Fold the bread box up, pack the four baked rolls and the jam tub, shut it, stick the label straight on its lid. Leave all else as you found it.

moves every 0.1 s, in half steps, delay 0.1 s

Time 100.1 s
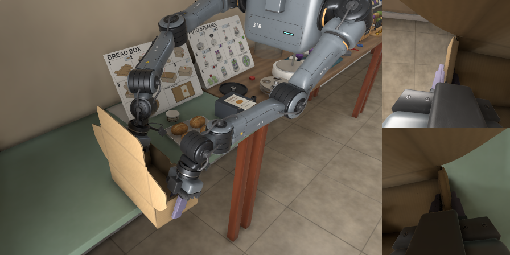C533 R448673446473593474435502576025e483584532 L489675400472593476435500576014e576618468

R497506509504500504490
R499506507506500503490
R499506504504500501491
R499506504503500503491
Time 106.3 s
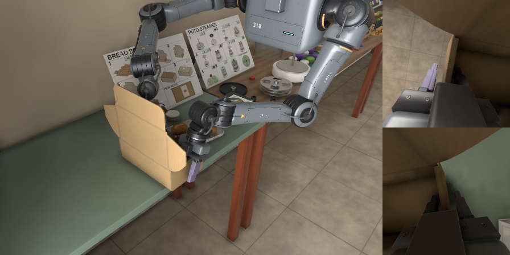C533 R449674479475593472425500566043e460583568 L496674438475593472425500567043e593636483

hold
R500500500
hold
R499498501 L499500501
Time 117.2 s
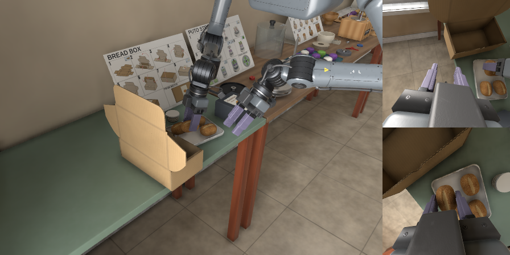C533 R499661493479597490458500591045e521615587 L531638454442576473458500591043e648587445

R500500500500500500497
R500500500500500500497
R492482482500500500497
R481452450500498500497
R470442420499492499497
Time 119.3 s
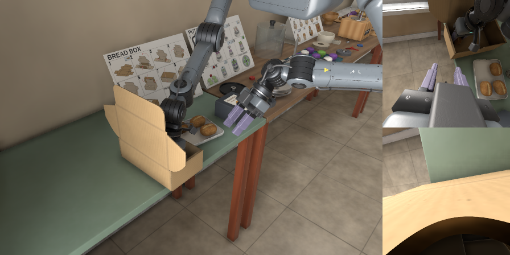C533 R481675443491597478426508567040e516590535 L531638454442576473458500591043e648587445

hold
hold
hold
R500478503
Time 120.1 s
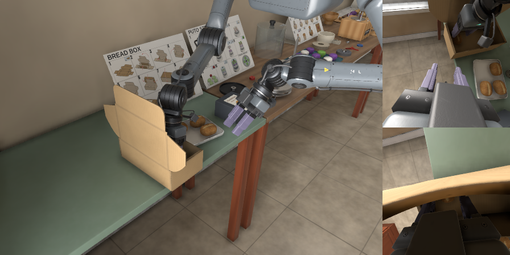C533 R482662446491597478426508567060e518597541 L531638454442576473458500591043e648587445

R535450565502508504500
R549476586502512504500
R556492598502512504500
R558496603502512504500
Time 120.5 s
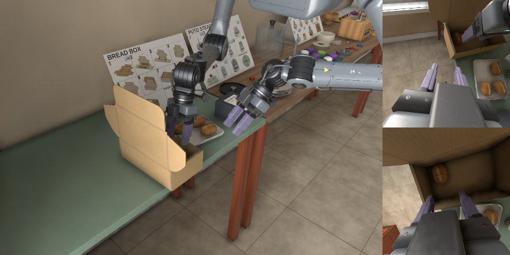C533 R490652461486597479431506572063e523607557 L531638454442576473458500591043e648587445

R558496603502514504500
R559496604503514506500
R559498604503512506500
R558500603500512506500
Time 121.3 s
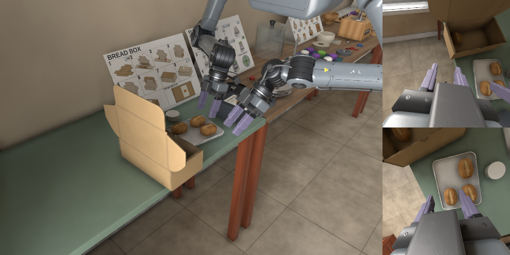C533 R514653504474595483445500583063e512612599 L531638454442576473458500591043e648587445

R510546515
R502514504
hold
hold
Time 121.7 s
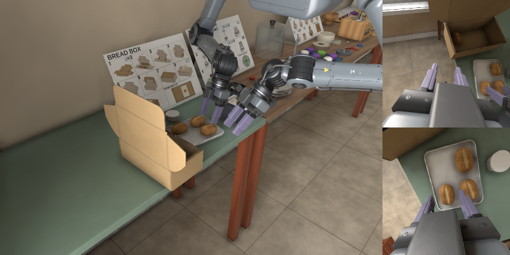C533 R516661507474595484446499584063e510611603 L531638454442576473458500591043e648587445

R501534501500504500500
R500568500500506500500
R500570500
R501554501
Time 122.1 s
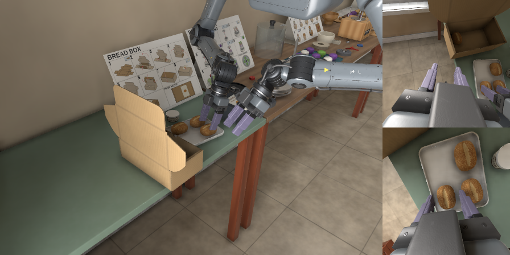C533 R516670507473595484448499585063e511611603 L531638454442576473458500591043e648587445

R501530501
hold
R501512501503500500497
hold
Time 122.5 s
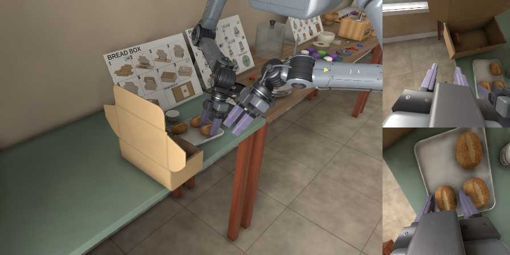C533 R516674507474595483448501585063e513612604 L531638454442576473458500591043e648587445

R500512503503502503497
hold
R499512501504500501500
R499512504504500501497
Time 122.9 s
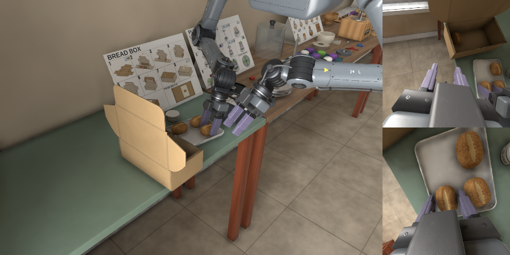C533 R516674506474595483448502586059e513612604 L531638454442576473458500591043e648587445

hold
R496510507506500503497
hold
R497510506506500503497
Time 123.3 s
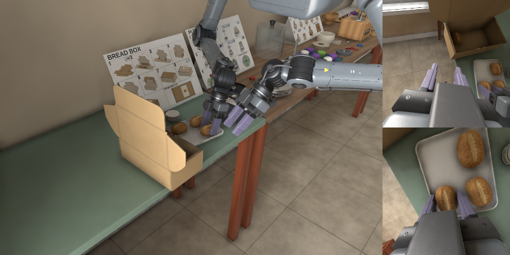C533 R517674506475595483448502585053e514612604 L531638454442576473458501591043e648587445

hold
R496512507503500503497
hold
hold
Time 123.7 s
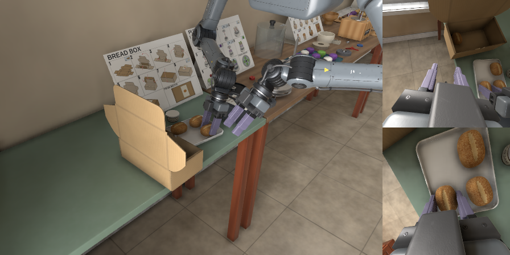C533 R517674506474595482448502585049e513612604 L531638454442576473458501591043e648587445

R496496507506500503497
R496468507
R497440503503500503497
R499428499501500501497
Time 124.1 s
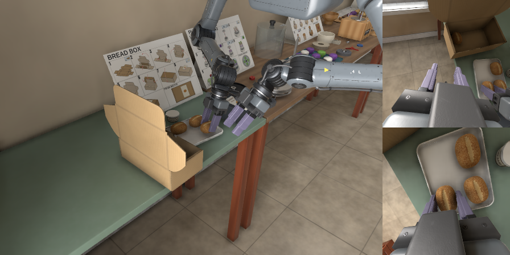C533 R516670507474595484448500585047e512612604 L531638454442576473458500591043e648587445

R499446499500500500497
R500476500500500500497
R501496501500500500497
R500500500500500500497
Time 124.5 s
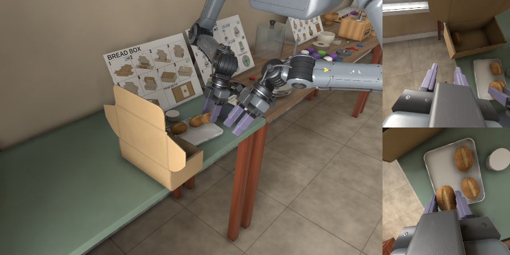C533 R516661507473595484448500585045e509611603 L531638454442576473458500591043e648587445

R500500500501500501497
R500500500501500501497
R499500499500500500497
R500500500500500497497
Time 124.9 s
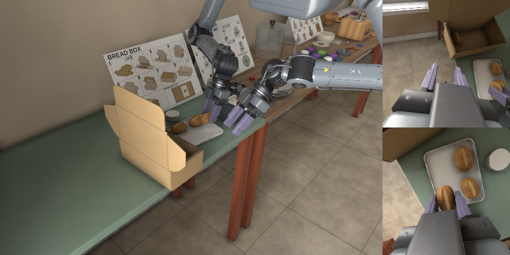C533 R516661507473595484448499585043e509610603 L531638454442576473458500591043e648587445

R501500501500500500497
R500500500500500500497
R482482484
R462450459500500500497
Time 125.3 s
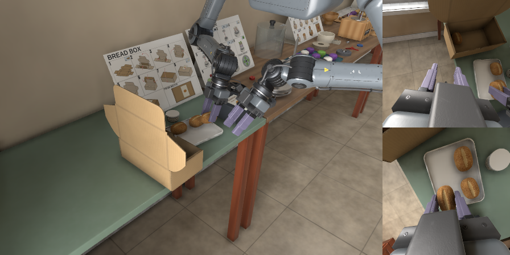C533 R516660507474595485448499585041e509611603 L531638454442576473458500591043e648587445

R441440434500496500500
R428456422500490500497
R422480417500486500500
R417494413499484501497
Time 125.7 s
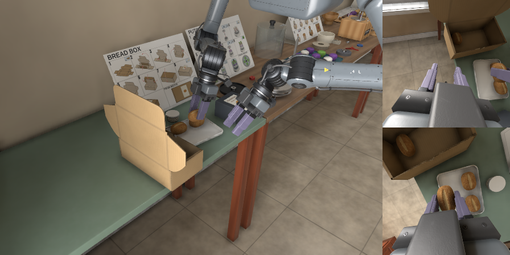C533 R502650492475595483444500583041e515613592 L531638454442576473458501591043e648587445

R416498408499484501500
R414500407499482501500
R416500408499482501497
R416502411500484500500
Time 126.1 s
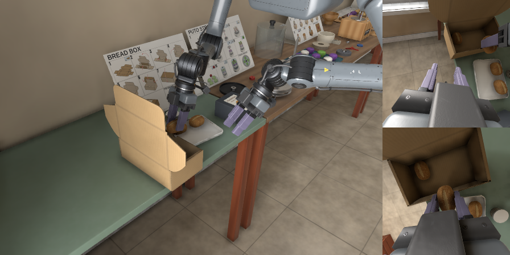C533 R484650472477595480433500575040e519612572 L531638454442576473458501591043e648587445

R426516421500486500500
R442540438499488501500
R463568463499492501500e475472463
R482594484499496501500
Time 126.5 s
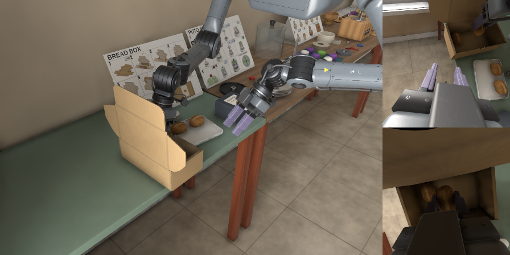C533 R469656456480595478426500568040e515604554 L531638454442576473458501591043e648587445

R494596497
R500580503
R499550501499500501520
R497522500
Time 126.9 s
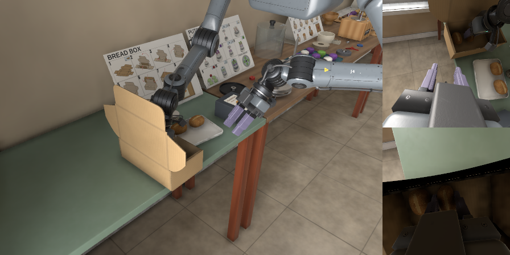C533 R468674455480595478426500567040e513600549 L532638454442576473458501591043e648587445

hold
hold
hold
hold
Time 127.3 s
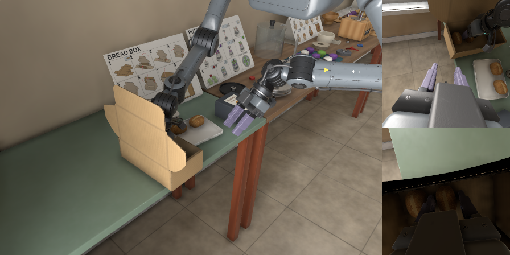C533 R468676455479595477426500567060e512600549 L531638454442576473458500591043e648587445

R503472503
R509424508
R516400521
R521406533501502499503
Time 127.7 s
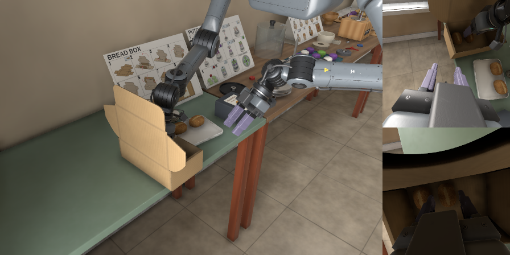C533 R469665456479595477426500567060e513602552 L531638454442576473458500591043e648587445

R532434554
R545462578503504500500
R555484597504504498500
R559494604503504497500
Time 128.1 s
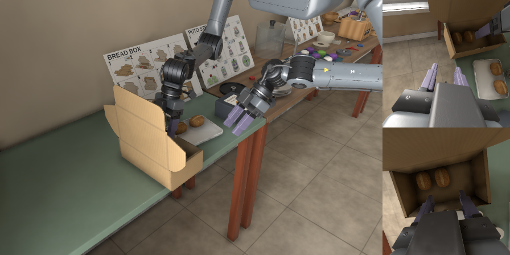C533 R478652470479595478427500568063e518609565 L531638454442576473458500591043e648587445

R559498607501504499500
R559498607503504497500
R561498605504506498500
R561498605504506498500
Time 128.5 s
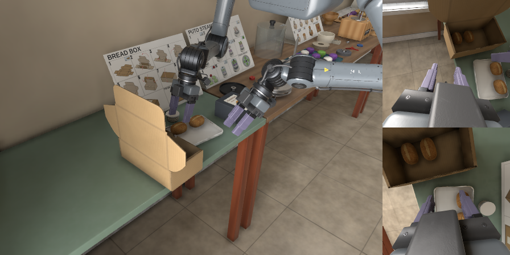C533 R491650493480596480429500571063e526616587 L531638454442576473458500591043e648587445

R559500604503504497500
R556508598503504497500
R546530580
R529560551501502499500
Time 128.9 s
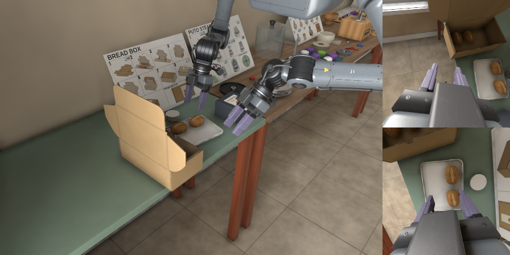C533 R503652515480596482431500573063e530614610 L532638454442577473458500591043e648587445

R514560526501502499500
R507530510
R501506501
hold
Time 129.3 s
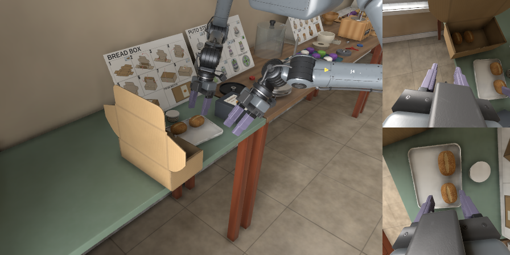C533 R506661520481597483432500573063e529612619 L531638454442576473458500591043e648587445

hold
R497534506500504500497
R495566509500506500500
R495568509500504500500
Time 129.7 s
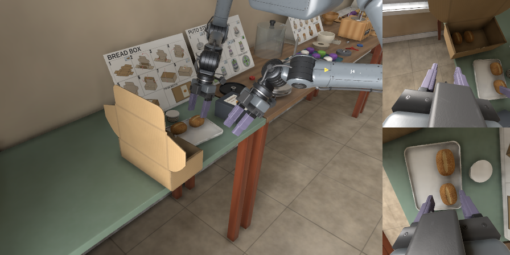C533 R506666521480597483434499575063e529612620 L531638454442576473458500591043e648587445

R499552501
R501530499
R500510500500500500497
R500508500
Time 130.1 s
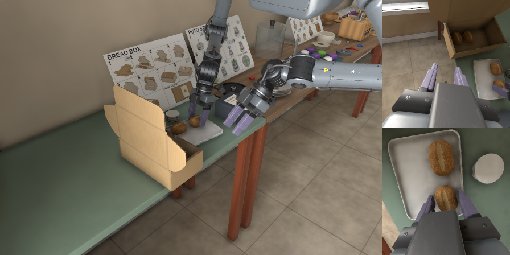C533 R505675522480597484435499576057e528611620 L531638454441576473458500591043e648587445

R503508497499500499497
hold
R503508497497500497497
hold
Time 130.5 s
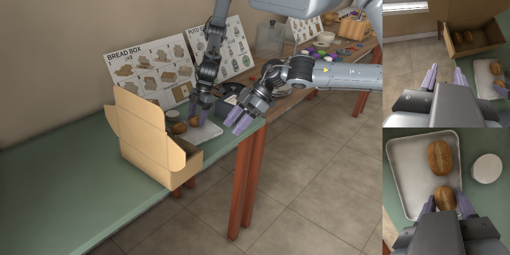C533 R504675522479597485435498576053e527611620 L531638454442576473458500591043e648587445

R504508496496498499497
hold
R505508494497500497497
hold
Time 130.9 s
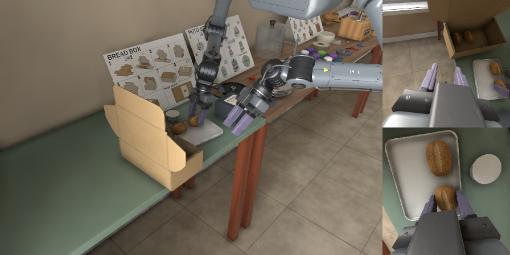C533 R504675523479597485435498576050e527611620 L531638454442576473458500591043e648587445

R507508493496498499497
R507492493496498499500
R507464493497500497497
R504440496497500497497
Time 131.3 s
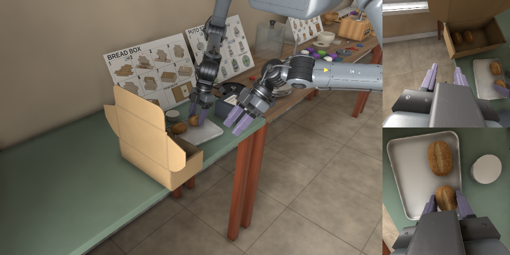C533 R505673522480597484435498576048e527611620 L531638454442576473458500591043e648587445

R500432500499500499497
R499448501500500500497
R500476500500500500497
R500496500500500500497
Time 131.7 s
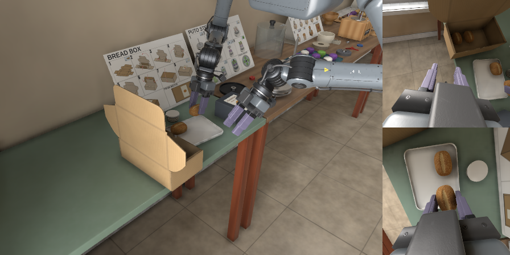C533 R505661522480597484435499576045e529611620 L531638454442576473458500591043e648587445

R500500500500500500497
R500500500500500500497
R494482480500500500497
R482452448500500500497
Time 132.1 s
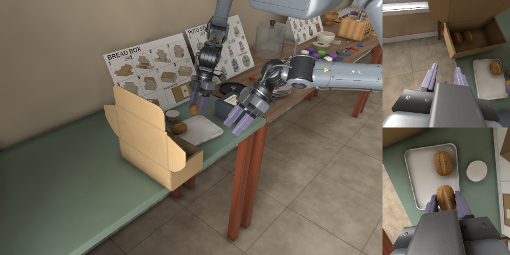C533 R505660522481597484435499576043e530611620 L531638454442576473458500591043e648587445

R473442420500498500497
R468456405500496500497
R465476399500494500497
R462492394500492500497
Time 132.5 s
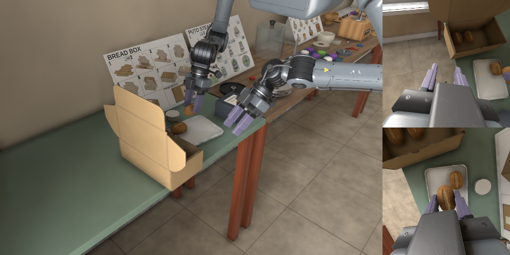C533 R499650503481597483433500574041e528615602 L531638454442576473458501591043e648587445

R463498390500492500500
R465500388499492501497
R463502390499492501500
R462504394500494500497
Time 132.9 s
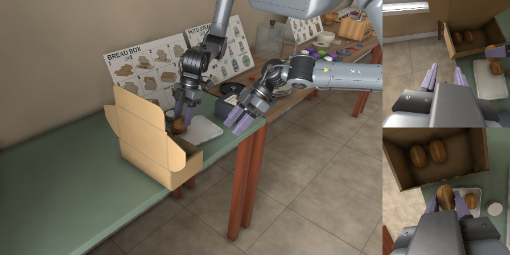C533 R491650479482597482429499570040e524614578 L531638454442576473458501591043e648587445

R468520411500494500500
R478546436
R487574464497498500497
R495594485497498500500
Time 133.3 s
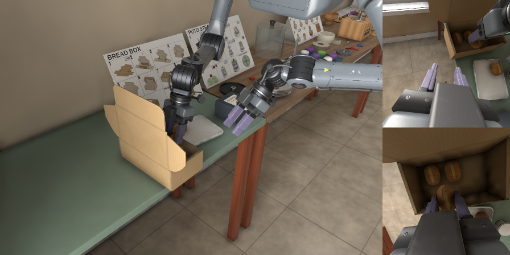C533 R484657461483597482426499567040e520608559 L531638454442576473458501591043e648587445

R499592499
R499574504499500501500
R499548504499500501521
R500522503
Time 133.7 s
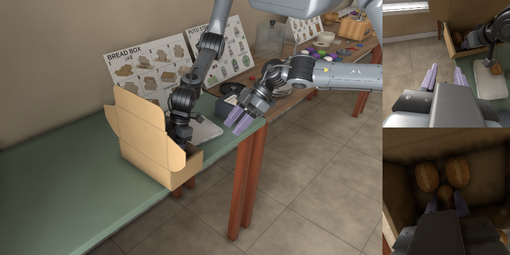C533 R484674460483597481426499567040e520606556 L531638454442576473458500591043e648587445

hold
hold
hold
hold
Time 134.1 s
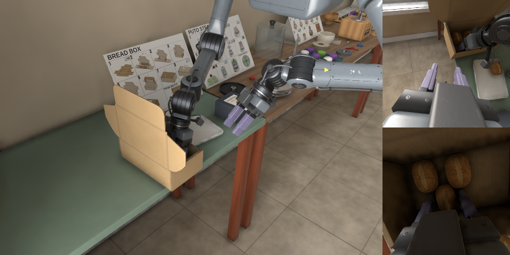C533 R484676460483597481426500567061e520606556 L531638454442576473458500591043e648587445

R502472504
R507422507
R508398518500502500500
R508406535
